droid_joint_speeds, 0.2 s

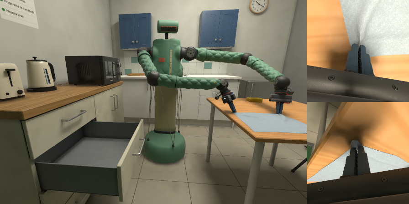R joints 65 -14 -93 77 45 -65 46, 628 508 762, 31 39 -86, -78 63 1, 3. L joints 1 86 -22 89 91 -54 -18, 631 800 760, 25 -8 -96, -28 -96 0, 3. Torso joints 651. Camera 1649 35 1066, -97 -10 -24, -10 99 0

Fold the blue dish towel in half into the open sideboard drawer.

[0.09, 0.05, 0.06, 0.04, 0.21, -0.05, -0.25, 0.96, -0.03, 0.16, -0.02, 0.18, -0.02, 0.00, 0.36, 0.95, 0.001]
